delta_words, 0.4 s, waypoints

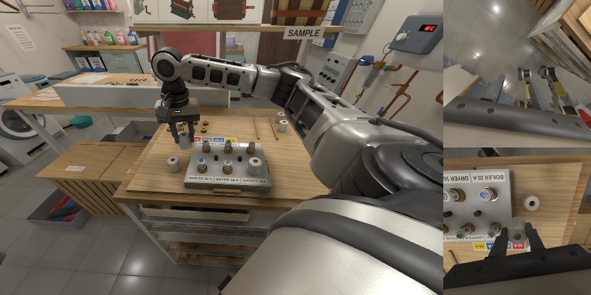R -117 287 369, 0 100 1, -99 0 -14, 36. L -354 258 40, 0 100 0, 93 0 37, 50. Base. Head -40 41. Camera 400, 0 66 75, 100 0 0

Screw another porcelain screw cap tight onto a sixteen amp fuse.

R right 83 up 26 near 45 ccw 40 close 6 L right 0 ccw 1 B500500500 E502500
